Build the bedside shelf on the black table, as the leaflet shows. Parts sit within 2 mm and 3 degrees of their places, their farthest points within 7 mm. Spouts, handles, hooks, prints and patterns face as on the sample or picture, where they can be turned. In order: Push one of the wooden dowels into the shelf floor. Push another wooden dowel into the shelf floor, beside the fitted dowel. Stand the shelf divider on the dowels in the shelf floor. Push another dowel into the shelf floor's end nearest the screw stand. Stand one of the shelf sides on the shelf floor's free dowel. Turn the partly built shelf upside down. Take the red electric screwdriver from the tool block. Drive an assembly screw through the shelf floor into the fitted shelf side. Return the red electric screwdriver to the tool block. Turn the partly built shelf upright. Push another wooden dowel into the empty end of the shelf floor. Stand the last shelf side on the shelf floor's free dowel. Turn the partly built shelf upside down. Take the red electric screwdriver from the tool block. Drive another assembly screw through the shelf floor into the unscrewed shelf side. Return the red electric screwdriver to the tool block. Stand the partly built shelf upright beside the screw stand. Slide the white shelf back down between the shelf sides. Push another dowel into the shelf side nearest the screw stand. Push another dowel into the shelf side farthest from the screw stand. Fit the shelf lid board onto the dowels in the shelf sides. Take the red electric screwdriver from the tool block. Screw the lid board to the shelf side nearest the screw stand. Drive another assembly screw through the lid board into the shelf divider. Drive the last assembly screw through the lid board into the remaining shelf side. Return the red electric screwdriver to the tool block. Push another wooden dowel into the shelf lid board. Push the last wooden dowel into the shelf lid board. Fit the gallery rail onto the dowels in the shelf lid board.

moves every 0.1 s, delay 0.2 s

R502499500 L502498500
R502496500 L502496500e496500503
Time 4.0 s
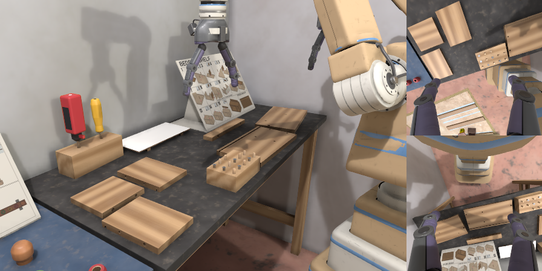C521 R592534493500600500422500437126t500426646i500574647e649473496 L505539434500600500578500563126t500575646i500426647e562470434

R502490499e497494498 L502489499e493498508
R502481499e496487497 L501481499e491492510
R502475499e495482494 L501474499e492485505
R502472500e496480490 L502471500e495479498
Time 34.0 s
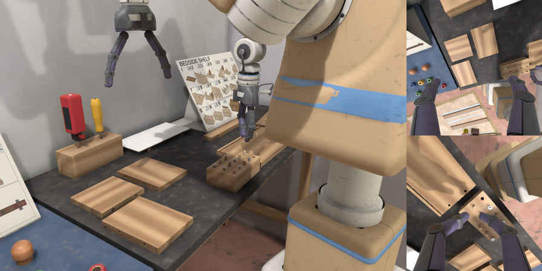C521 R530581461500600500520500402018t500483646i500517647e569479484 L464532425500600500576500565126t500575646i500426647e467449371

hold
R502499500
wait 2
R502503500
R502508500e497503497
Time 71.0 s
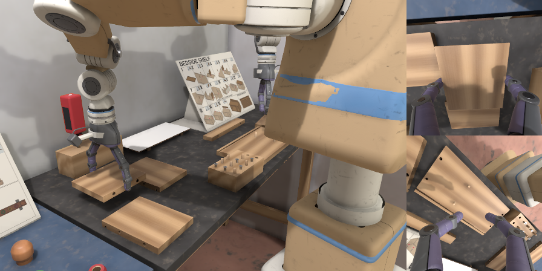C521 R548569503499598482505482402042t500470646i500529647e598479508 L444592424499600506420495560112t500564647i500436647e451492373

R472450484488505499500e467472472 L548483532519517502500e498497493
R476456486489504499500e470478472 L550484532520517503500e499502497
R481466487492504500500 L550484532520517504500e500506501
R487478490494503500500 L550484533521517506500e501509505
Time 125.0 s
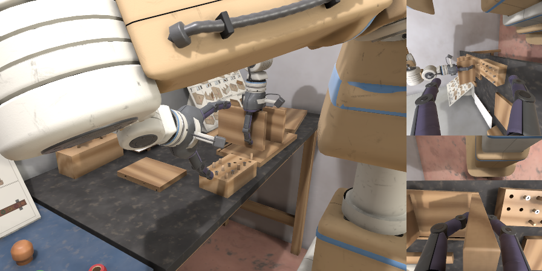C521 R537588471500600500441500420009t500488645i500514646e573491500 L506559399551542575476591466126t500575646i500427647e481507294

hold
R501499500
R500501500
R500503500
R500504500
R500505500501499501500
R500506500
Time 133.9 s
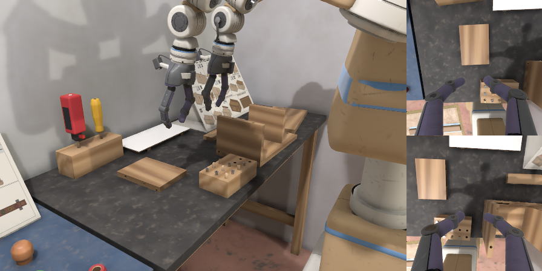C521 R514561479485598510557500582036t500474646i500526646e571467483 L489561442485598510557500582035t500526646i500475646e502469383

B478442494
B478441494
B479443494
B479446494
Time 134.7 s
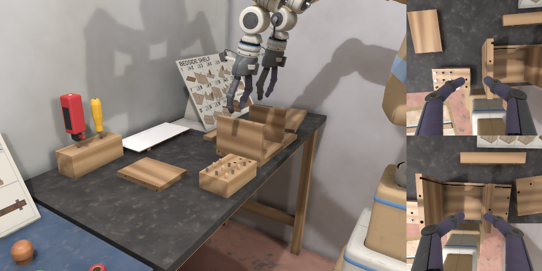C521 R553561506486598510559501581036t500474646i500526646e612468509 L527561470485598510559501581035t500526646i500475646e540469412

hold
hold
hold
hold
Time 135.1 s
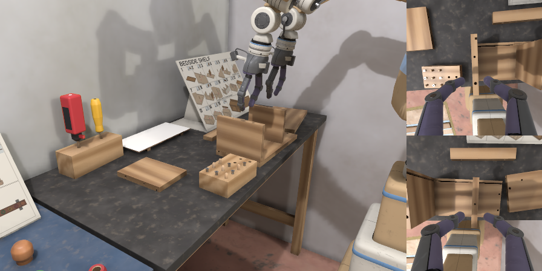C521 R558561509486598510560500580036t500474646i500526646e617468512 L531561473485598510559500581035t500526646i500475646e544469415

hold
hold
hold
hold
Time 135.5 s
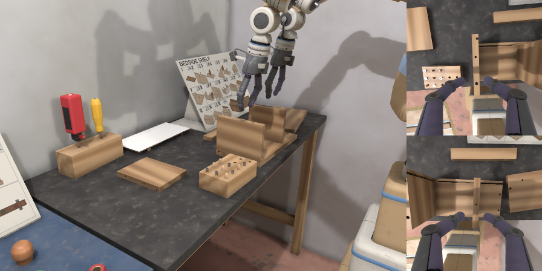C521 R558561509486598510560500580036t500474646i500526646e617468512 L531561473485598510559500580035t500526646i500475646e544469415

R501503500 L501503500
R501508501 L501508501
R501515502 L501515502
R500521503 L500521503
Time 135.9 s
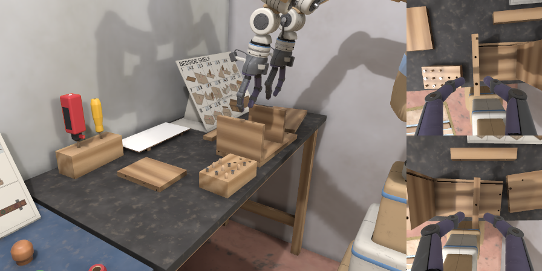C521 R557563509486598510560500580036t500474646i500526646e616469512 L531563473485598510559500581035t500526646i500475646e545470416

R499528504t500510498i500485496e493528503 L499528504t500490497i500515496
R498532504t500503500i500497500e494534505 L497532504t500497500i500502500
R498536504t500516495i500477492e493537501 L496536504t500485495i500522492e499536508
R497535503t500497501i500505502e493537497 L496535503t500503502i500495502e499539507
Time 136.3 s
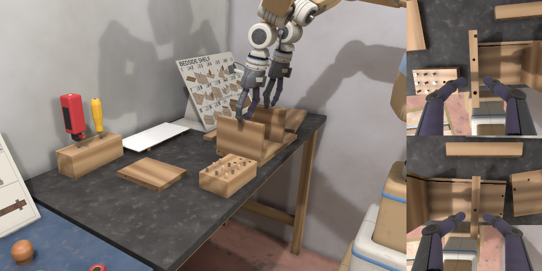C521 R556577512486599510560500580023t500479645i500518645e614479514 L530577475486598510559500581022t500521645i500481645e545479419

R496533502 L496533502e504536506
R496530502t500492503i500511504 L497531502t500508503i500489504e507532507
R498524502e497527492 L498524501i500494502e506527505
R499518501t500504500i500496500e498523494 L499517501t500495500i500504500e507522504
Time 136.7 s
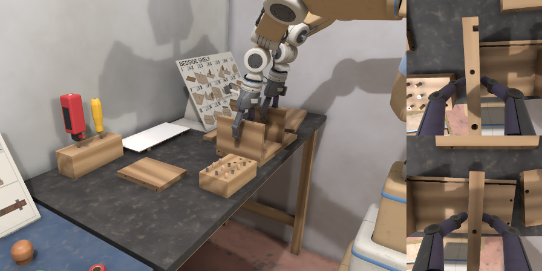C521 R554589513486599510560500580028t500477646i500521646e612492512 L528589477486599510559500581027t500523646i500478646e546493422

R500510500 L500510500
R501503500t500505500 L500504499t500494500i500506500
R502500499t500505500i500495500 Lt500494500i500506500
Rt500504500i500495500 Lt500494500i500505500
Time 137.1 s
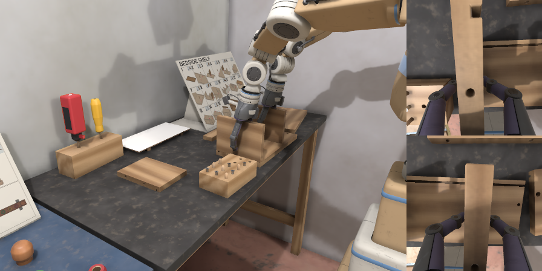C521 R554595513486598510559500580021t500481646i500519647e611498510 L527595477486598510559500581020t500518646i500481647e547499423

Rt500505500i500495500 Lt500494500i500506500
Rt500505500i500495500 L501498499500501500500t500500499i500506500
Rt500501500i500498500 Lt500491496i500513495
Rt500515492i500476488 Lt500475486i500535479
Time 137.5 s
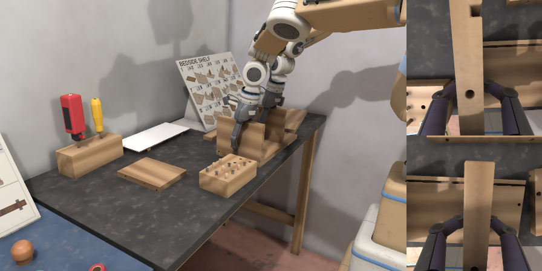C521 R554595513486598510560500580013t500485646i500515647e611498511 L527595477486598510560500580013t500515647i500485648e547499423

Rt500530482i500457470 Lt500462474i500549459
Rt500538472i500448453 Lt500460470i500551453
Rt500537473i500449455 Lt500460472i500551454
Rt500537473i500449455 Lt500461472
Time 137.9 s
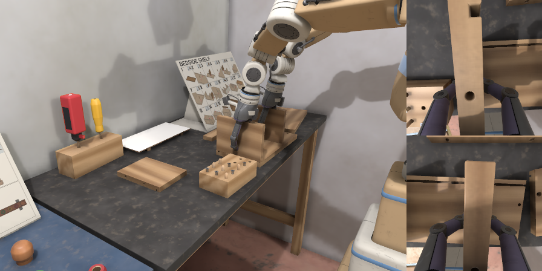C521 R554595513486598510559500580009t500488645i500513646e611498510 L527595477486598510560500580008t500512645i500487646e547499423

Rt500537474
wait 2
R502495500 L502495498
R502493500 L502492498
R502489500501501502500 L501489499501500501500
R502486499502501503500 L501487499503500503500
R501483500505500506500 L501483499505500506500
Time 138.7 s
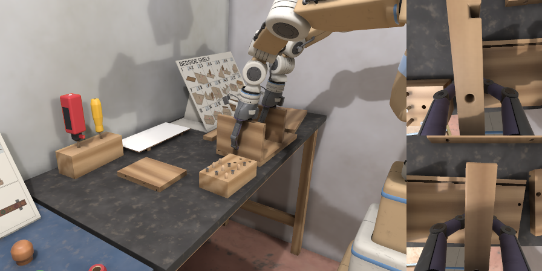C521 R554594513486598510560500580009t500488645i500513646e612497511 L527594477485598510560500580008t500512645i500487646e547497422

R501480499507500509500 L501481499507500509500
R501480499509500512500 L500481499509500512500
R500481500510500515500 L500483500511500514500
R500483500511500516500 L501485501512500515500
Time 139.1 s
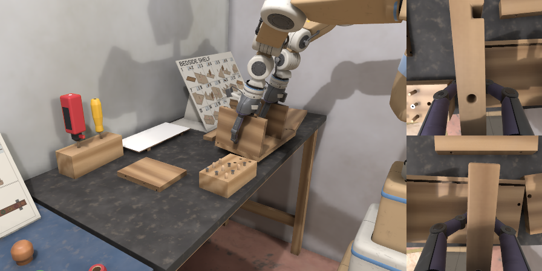C521 R553588514476595518560500580009t500488645i500513646e614491517 L527588478475595518560500580008t500512645i500487646e542492418

R500485500511500515500 L501486502512500515500
R499487500512500515500 L501487501512500515500
R499489500512500516500 L500490501512500516500
R499492500512500516500 L499492501512500516500
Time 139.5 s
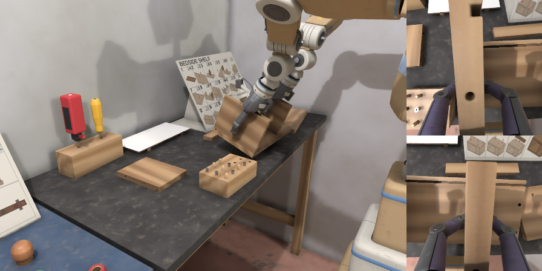C521 R552582515456583533560500580009t500488645i500513646e616489519 L526582479455583533560500580008t500512645i500487646e540490416

R499493501512500516500e497517494 L500494501512500516500
R499495501512500516500e498525496 L500496502512500516500e506524505
R499497501512500516500e498528493 L499498502512500516500e506530503
R499500501512500516500 L499500501512499515500
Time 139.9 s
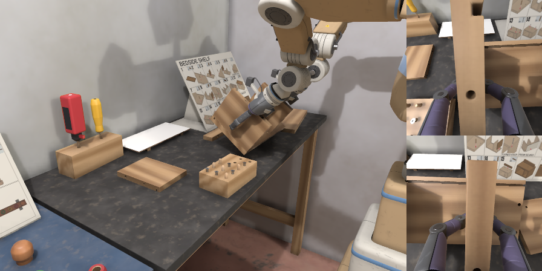C521 R551579516438564546560501580009t500488645i500513646e614495517 L525579480438564546560500580008t500512645i500487646e543496419

R498501502512500516500 L499501501512500516500e508533500
R499503502512500515500 L499503501512500516500
R499505501512500516500 L498505500512500516500t500462473i500552453
R500506502511500515500 L498506500511500515500
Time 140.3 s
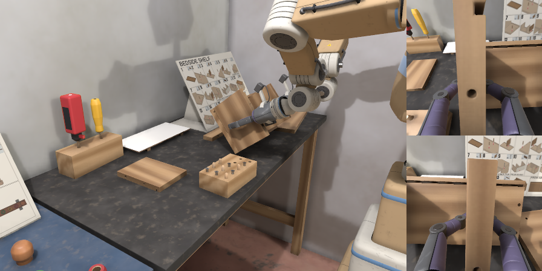C521 R549580517426540554559501580009t500488645i500513646e613507512 L523579481426540554559500580008t500512645i500487646e546509420

R500506502510500512500 L499507500509500512500
R501506501507500509500 L500506499507500509500
R503505498505500506500 L502506498505500506500
R506504496 L505505496502500503500
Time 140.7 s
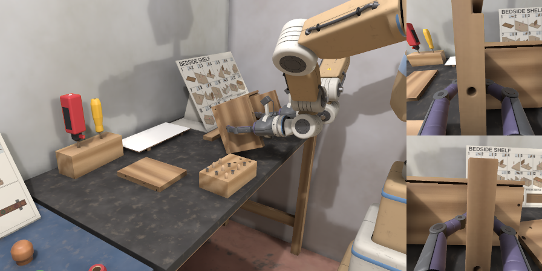C521 R549583518421517559559500580009t500488645i500513646e614519505 L522582482421517558559500581008t500512645i500487646e553519422

R508503495501500501500 L508504494
R509502494 L509503492
R509503494 L509502492
R508503494 L508502494
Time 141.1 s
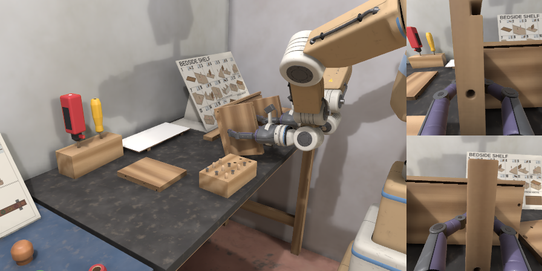C521 R551585517420512559559500580009t500488645i500513646e615523503 L524585481420512559559500581008t500512645i500487646e555523421

R506502496 L506502495
R504502497
R503501498 L502501498
L501500498
